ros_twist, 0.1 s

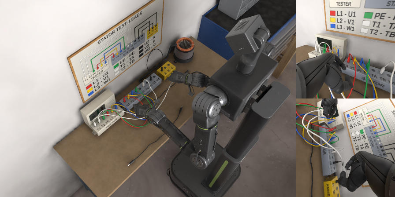R 406 13 997, 50 -26 -83, 76 59 27, 2, tips 18 28 90, 16 47 91, 6 37 53, -8 36 47, -18 35 43. L 430 244 958, 46 -55 -70, -77 -64 0, 8, tips 15 -24 91, 15 -54 91, 6 -37 62, -8 -34 55, -18 -33 50. Base. Camera -181 824 2383, 37 -38 -85, -72 -70 1

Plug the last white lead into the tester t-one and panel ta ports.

right_twist: {linear: {x: 0.088, y: 0.090, z: 0.073}, angular: {x: 0.57, y: 0.23, z: 0.34}}
right_gripper: {position: 0.000}
right_thumb: {thumb_x: 0.000, thumb_y: 0.000, thumb_z: 0.000}
right_index: {index_x: 0.000, index_y: 0.000, index_z: 0.000}
right_middle: {middle_x: 0.000, middle_y: 0.000, middle_z: 0.000}
right_ring: {ring_x: 0.000, ring_y: 0.000, ring_z: 0.000}
right_little: {little_x: 0.000, little_y: 0.000, little_z: 0.000}
left_twist: {linear: {x: 0.000, y: 0.000, z: 0.000}, angular: {x: 0.00, y: 0.00, z: 0.00}}
left_gripper: {position: 0.008}
left_thumb: {thumb_x: 0.000, thumb_y: 0.000, thumb_z: 0.000}
left_index: {index_x: 0.000, index_y: 0.000, index_z: 0.000}
left_middle: {middle_x: 0.000, middle_y: 0.000, middle_z: 0.000}
left_ring: {ring_x: 0.000, ring_y: 0.000, ring_z: 0.000}
left_little: {little_x: 0.000, little_y: 0.000, little_z: 0.000}
cmd_vel: {linear: {x: 0.000, y: 0.000}, angular: {z: 0.00}}
